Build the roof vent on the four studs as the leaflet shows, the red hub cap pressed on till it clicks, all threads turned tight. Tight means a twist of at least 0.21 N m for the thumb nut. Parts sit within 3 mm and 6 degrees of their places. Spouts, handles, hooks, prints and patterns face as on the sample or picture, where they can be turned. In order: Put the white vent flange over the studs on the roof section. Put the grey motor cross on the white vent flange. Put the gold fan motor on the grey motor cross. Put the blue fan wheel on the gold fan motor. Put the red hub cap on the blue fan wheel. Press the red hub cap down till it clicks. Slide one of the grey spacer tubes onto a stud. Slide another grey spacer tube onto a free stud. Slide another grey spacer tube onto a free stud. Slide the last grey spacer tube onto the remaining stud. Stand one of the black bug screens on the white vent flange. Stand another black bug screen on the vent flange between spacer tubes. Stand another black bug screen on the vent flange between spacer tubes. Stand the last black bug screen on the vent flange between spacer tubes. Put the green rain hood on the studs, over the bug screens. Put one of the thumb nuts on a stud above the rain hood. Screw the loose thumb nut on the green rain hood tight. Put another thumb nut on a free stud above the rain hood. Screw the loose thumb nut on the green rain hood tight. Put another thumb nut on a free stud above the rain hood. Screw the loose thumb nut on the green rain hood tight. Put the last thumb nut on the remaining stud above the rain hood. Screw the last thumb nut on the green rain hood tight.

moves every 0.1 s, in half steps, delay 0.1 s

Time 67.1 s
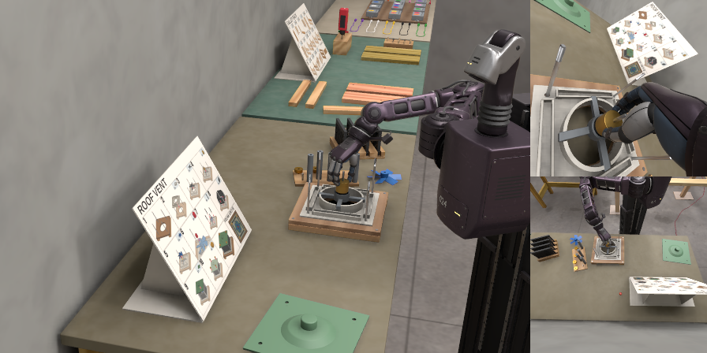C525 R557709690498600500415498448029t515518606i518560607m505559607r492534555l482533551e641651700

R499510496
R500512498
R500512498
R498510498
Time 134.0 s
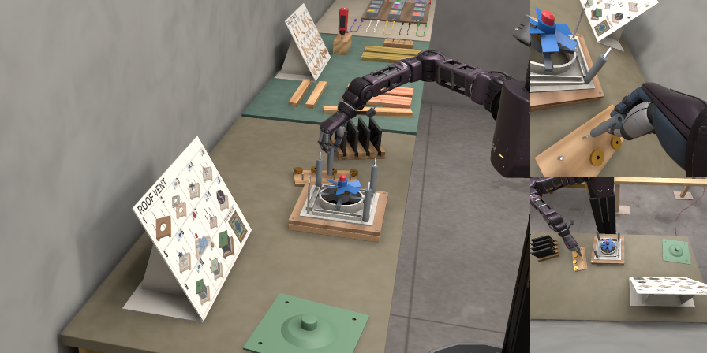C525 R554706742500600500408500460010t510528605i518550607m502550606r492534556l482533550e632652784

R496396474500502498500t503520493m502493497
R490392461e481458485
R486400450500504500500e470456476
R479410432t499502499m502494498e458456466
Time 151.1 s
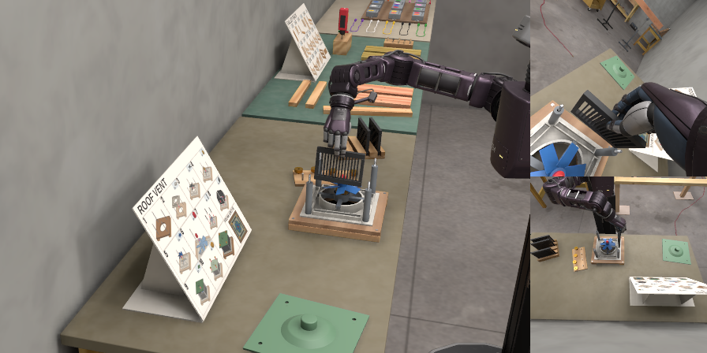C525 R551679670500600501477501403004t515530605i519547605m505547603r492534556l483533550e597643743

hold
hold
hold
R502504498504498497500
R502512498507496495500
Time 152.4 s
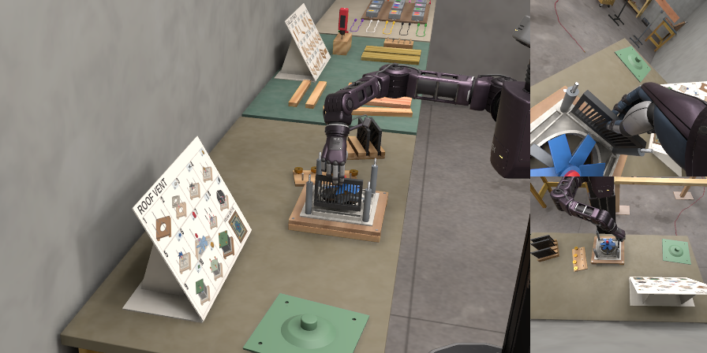C525 R551700671505600508482509402004t515530605i519547605m505547603r492534556l483533550e595651739

hold
hold
R502502500
R502506500
R504510499
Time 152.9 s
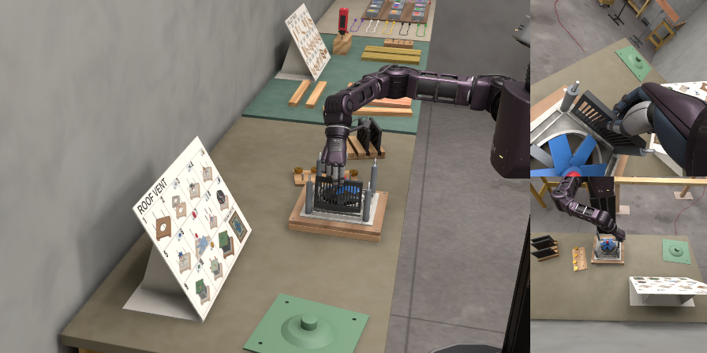C525 R552701671505600508482509402004t515530605i519547605m505547603r492534556l483533550e595652739

R504510497
R502512498500498500500
R502512498
R502512498
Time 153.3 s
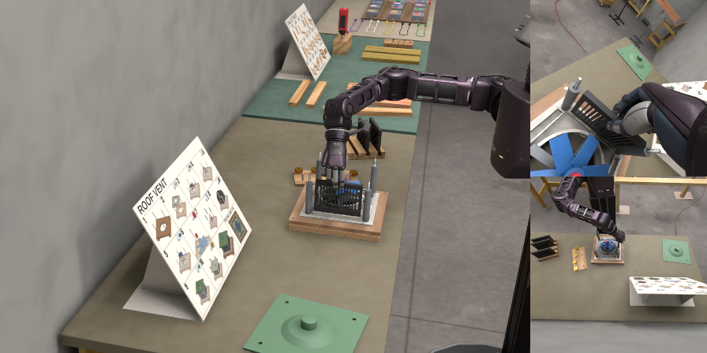C525 R552703671505600508482509402004t515530605i519547605m505547603r492534556l483533550e595653739

R502510498
R504510497
R504512497
R502510498
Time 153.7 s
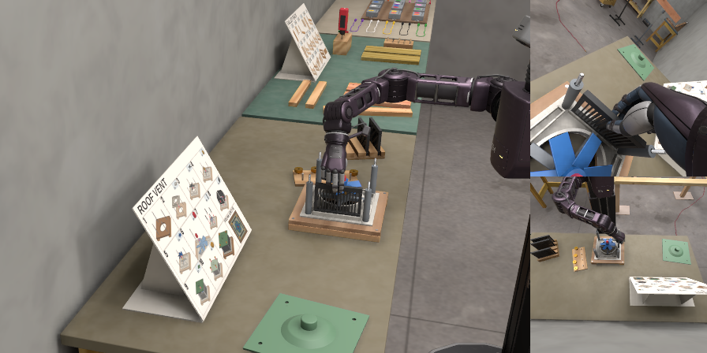C525 R552706671505600508483509402004t515530605i519547605m505547603r492534556l483533550e595655739

R502506498
hold
hold
Rt502526489i498488495m499493498
R502502500t500513496i499494498m499497499
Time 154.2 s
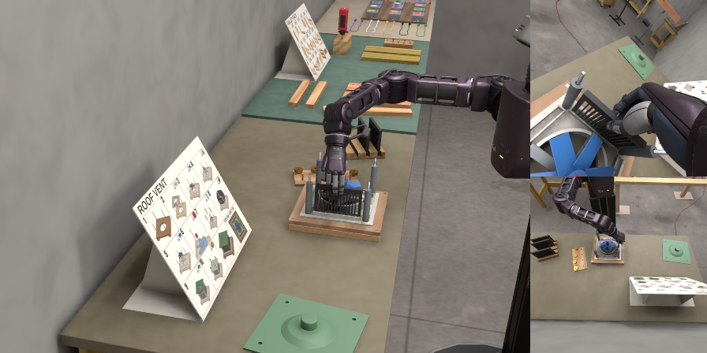C525 R552706671505600508483509402004t515530605i519547605m504547603r492534556l483533550e595656739

R502498500t500499500i501500500m501500500
Rt500498500i500502500m501502499
R502498498t500496500i500504500m501504500
R504488497t499491499i500509500m500509501
R504472501500502500500t499493498
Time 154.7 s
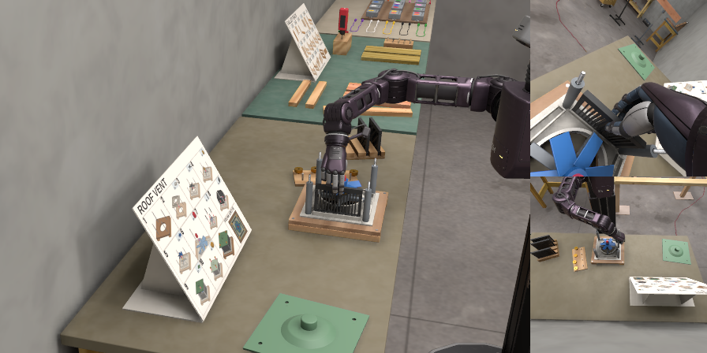C525 R552706671505600508483509402010t515527606i519550605m505549603r492534556l483533550e595656739

R505452519500506502500t499497499i501503500m500503501
R507444545500512502500t499500500m500500501
R512454577500520502500t499501500e532466572
R516472601498528500500m500501500e547476592
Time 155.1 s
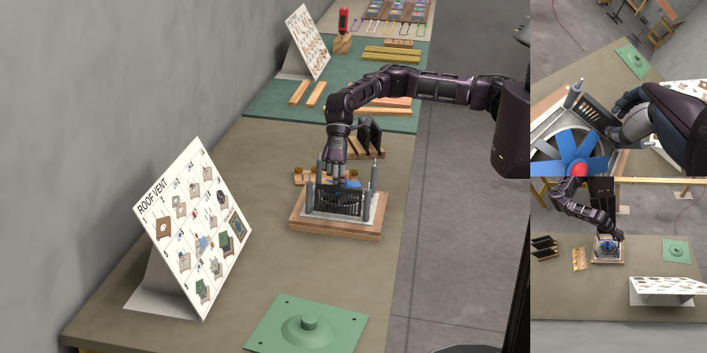C525 R552699675504600508479509403022t513521605i520556605m505556605r492534556l483533550e597651744

R516490613498532502500e556488596
R516500613498530502500e559498588
R516506613500530502500
R516506613500530500500
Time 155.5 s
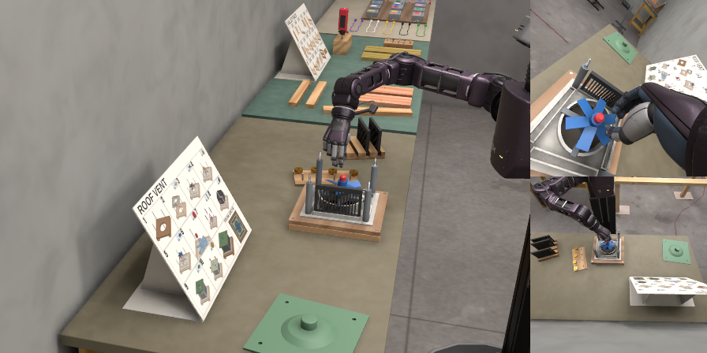C525 R555696696504600506460507409021t513522604i520556605m505556605r492534556l483533550e607648762

R516504615500532502500
R518506615500532502500
R518506615500532502500
R516506615500530502500e575504551
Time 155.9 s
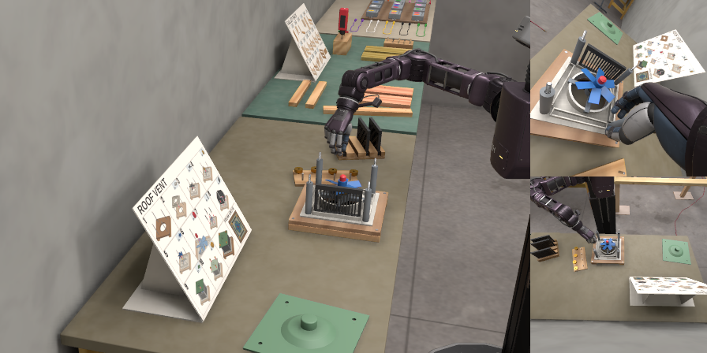C525 R558697719504600504441506420021t513522604i520556605m505557605r492534556l483533550e621650777

R516504613500530502500e572502543
R516504615500532502500e566504536
R516506615500532502500e568506532
R514506615500532502500
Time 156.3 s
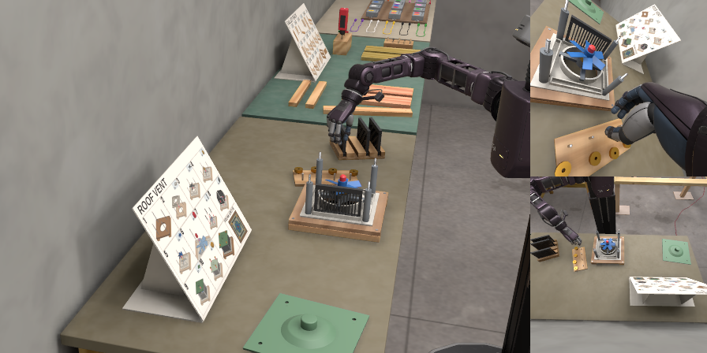C525 R561698742503600503425505434021t513522604i520556605m505557605r492534556l483533550e635651786

R516504615500530502500
R516506615500530502500
R516506613498530502500
R514506613500532502500
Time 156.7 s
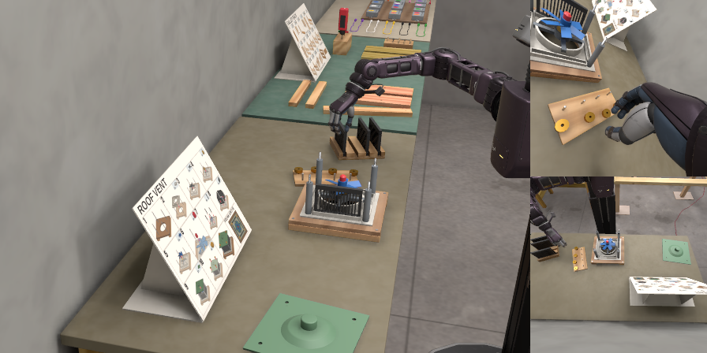C525 R564700766503600502413503451021t513522604i520556605m505557605r492534556l483533550e647653790

R514504615500532502500
R517506617500532502500
R516510613500530502500
R515518607500530502500
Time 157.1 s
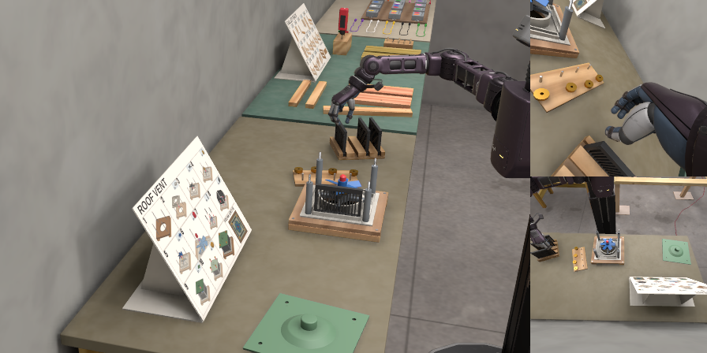C525 R567701789501600500404501471021t513522604i520556605m505557605r492534556l483533550e653654792

R511538583500524502500
R507558556500516502500
R504556524
R501540506502502500500
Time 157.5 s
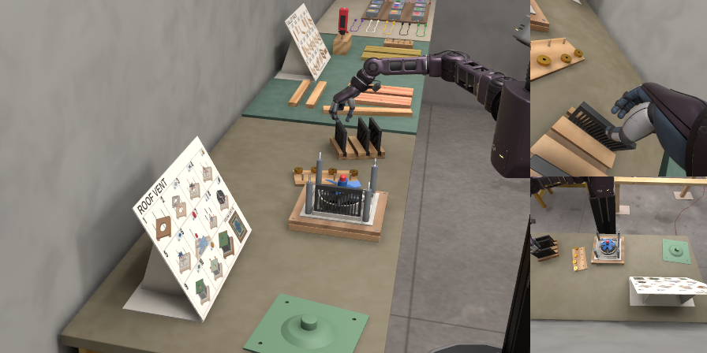C525 R569708806500600499401500487021t513522604i520556605m505557605r492534556l483533550e654655792

R500520498
hold
hold
hold
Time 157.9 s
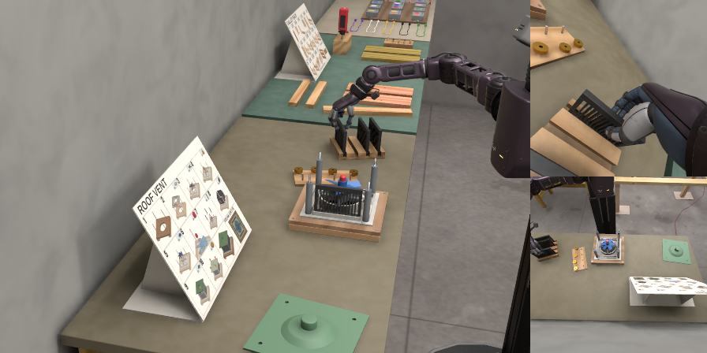C525 R569714807500600500401500488021t513522604i520556605m505557605r492534556l483533550e653656792

hold
R501498496
R499498496
R499498496
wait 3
Rt501514499i498493499m498491499
Rt501516499i498493500m498490498
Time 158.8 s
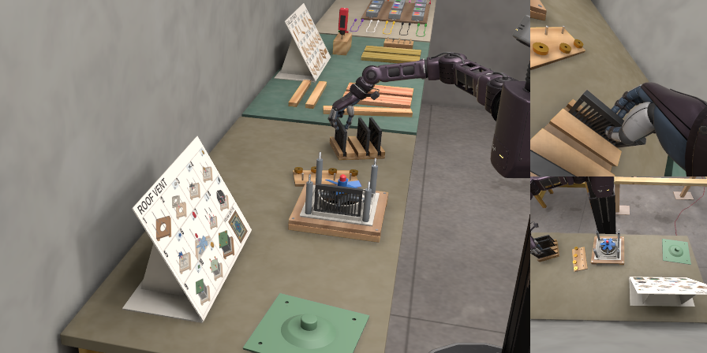C525 R569714807500600500401500488021t513523604i520555605m505556605r492534556l483533550e653656792

Ri498492499m499490497
Rt501510498i499491499m501489496
Rt502516494i499490497m501489495
Rt502520492
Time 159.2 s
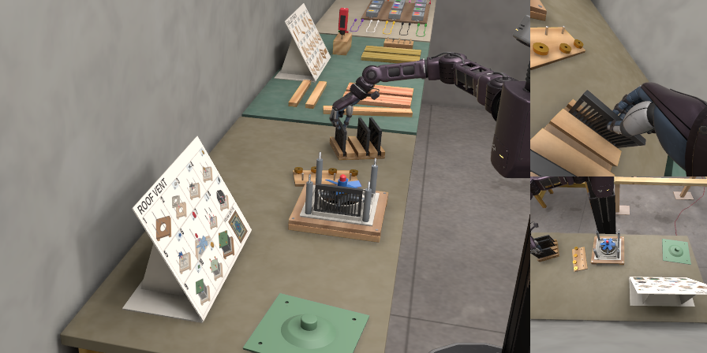C525 R569713807500600500401500488006t513530605i518549605m503548604r492534556l483533550e653656792

Rt502523491
Rt502526488
Rt502528487
hold
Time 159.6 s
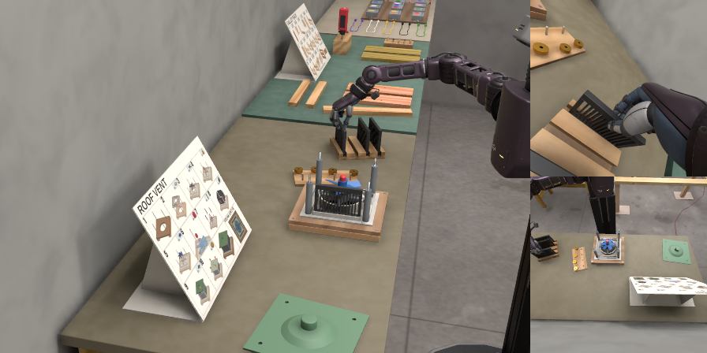C525 R569713807500600500401500488005t513532605i518549605m503549604r492534556l483533550e653656792

hold
R500488498
R501472496
R500448486500498500500
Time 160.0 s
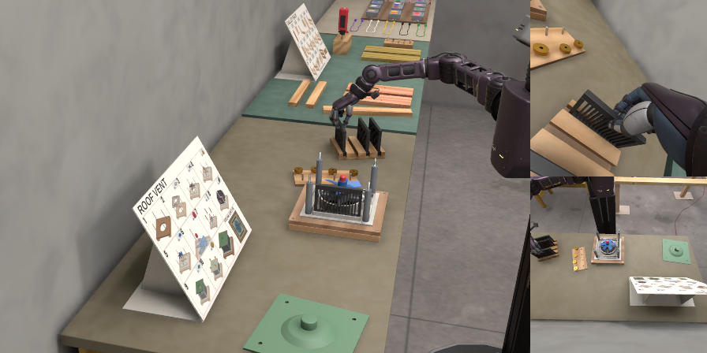C525 R569712807501600500401501488005t513533605i518550605m503550605r492534556l483533550e653656792

R500430472500492500500
R497428440500480500500
R494438412500470500500
R491450394500462500500
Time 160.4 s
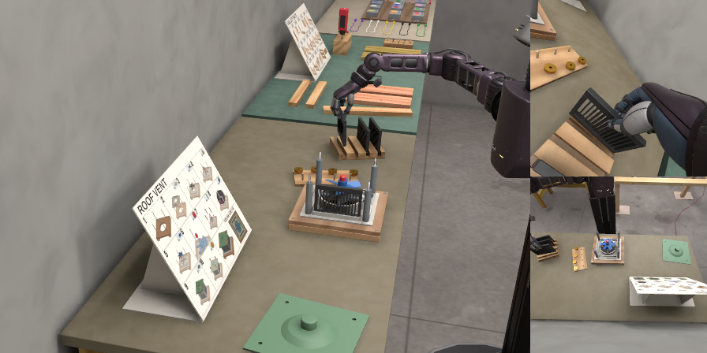C525 R568700800500600500402500479004t514534605i518552606m503550605r492534556l483533550e655655792

R493458390500460500500
R492462388500460500500
R492464386500460500500
R492464388500460500500
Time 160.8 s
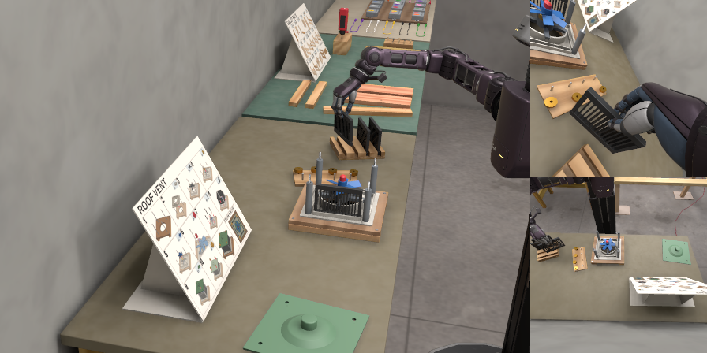C525 R567692778500600501411500454004t514534605i518552606m503550605r492534556l483533550e653653792

R492462386500458498500
R492462388498460498500
R492462388498460498500e450470480
R492462388500460500500e448466478
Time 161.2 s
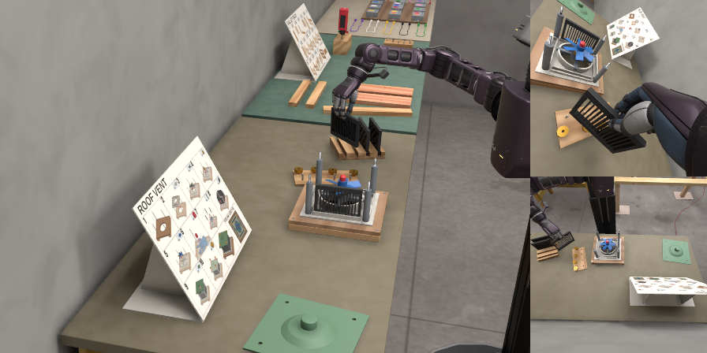C525 R565685757501600501427501432004t514534605i518552606m503550605r492534556l483533550e644652789

R493462390500460500500e443468473
R494464386500460500500
R492464388500460500500
R492466386500460500500
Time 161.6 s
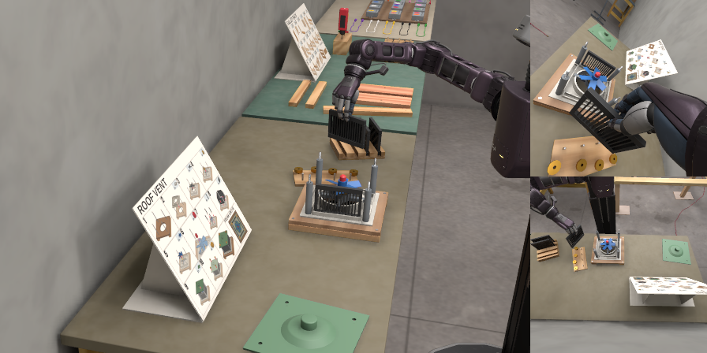C525 R563678735500600501448501414004t514534605i518552606m503550605r492534556l483533550e633646784

R493474390498462500500
R496494397498464498500
R497516417500470500500e453500461
R498528448500482500500e472506476
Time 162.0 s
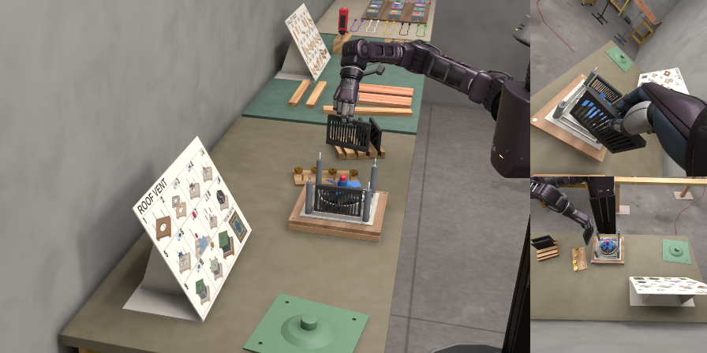C525 R562675714501600501472501404004t514534605i518552606m503550605r492534556l483533550e620643775

R500528478e491508493
R503518495e500508502
Re502500502
hold
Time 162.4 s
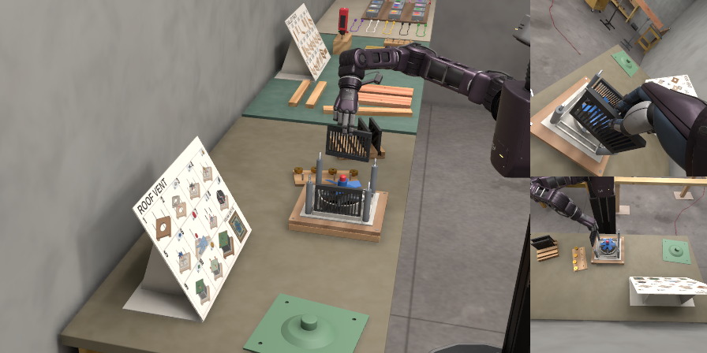C525 R562679710501600501477501403004t514534605i518552606m503550605r492534556l483533550e616644772

hold
hold
R502500498498496500500
R502504500496492501500
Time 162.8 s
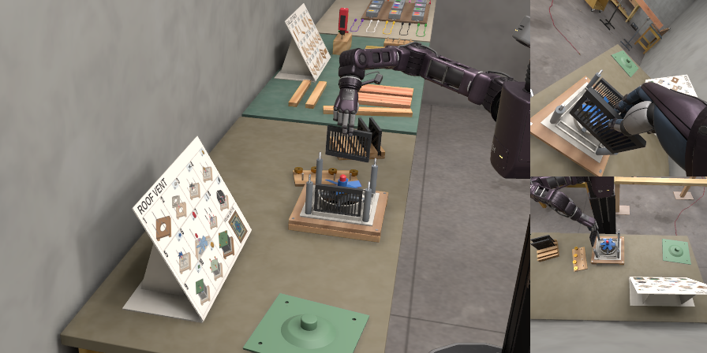C525 R562679710501600501477501403004t514534605i518552606m503550605r492534556l483533550e616644772

R500512502492486499500
R501524504490484500500
R500546502490486500500
R502566500494492501500
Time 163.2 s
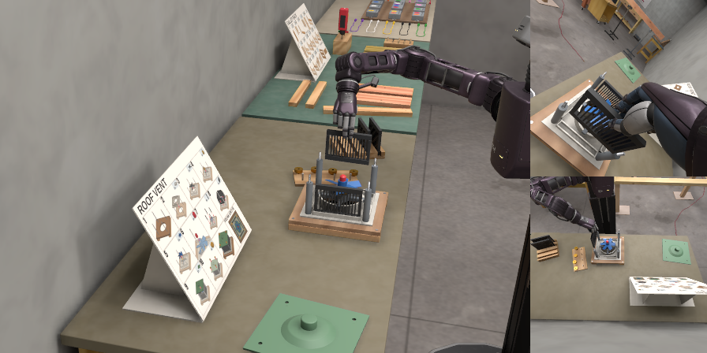C525 R561683710501600495486495401004t514534605i518552606m503550605r492534556l483533550e616647772

R502576500498496500500
R502572500
R502554498
R504536497500500500500
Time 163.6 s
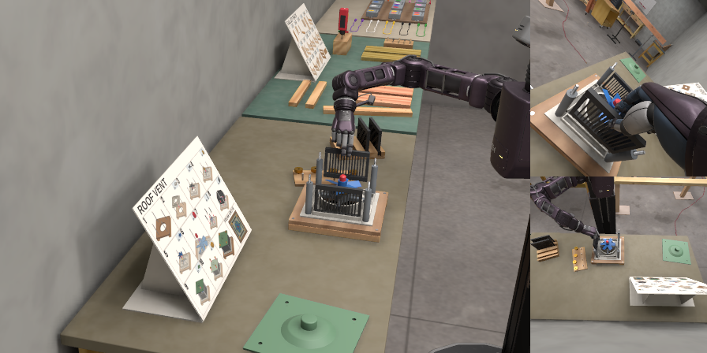C525 R561697711501600493489494401004t514534605i518552606m503550605r492534556l483533550e616654772

hold
R502504498
hold
R502498498
hold
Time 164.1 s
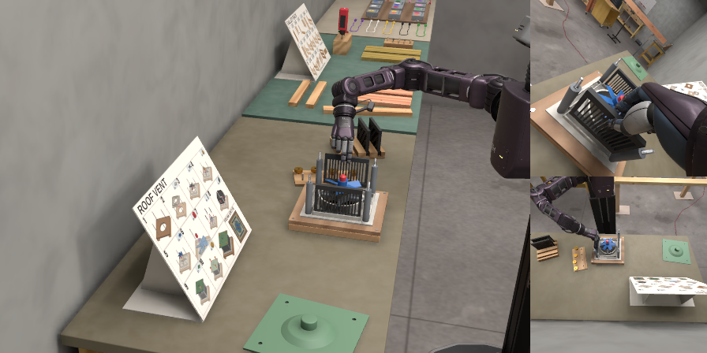C525 R561700710501600493489493401004t514534605i518552606m503550605r492534556l483533550e616657772

hold
hold
R504498499
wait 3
R502502498
R502506500
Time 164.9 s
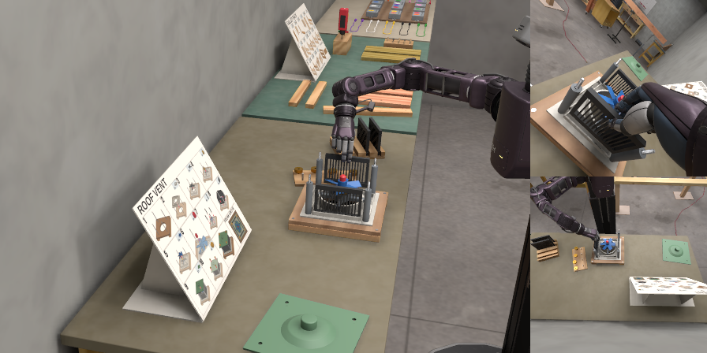C525 R562700711501600493489493401004t514534605i518552606m503550605r492534556l483533550e616657772

R502510500e502500502
R502512500e502500502
R502512498
R502512498
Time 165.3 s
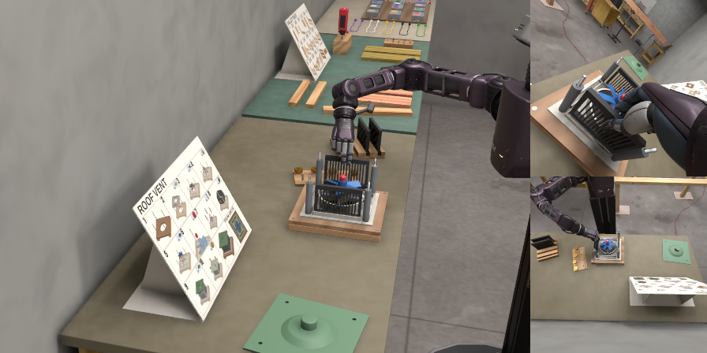C525 R562702711501600493489493401004t514534605i518552606m503550605r492534556l483533550e616657773

R502510498
R502510498
R502510498
R502512498
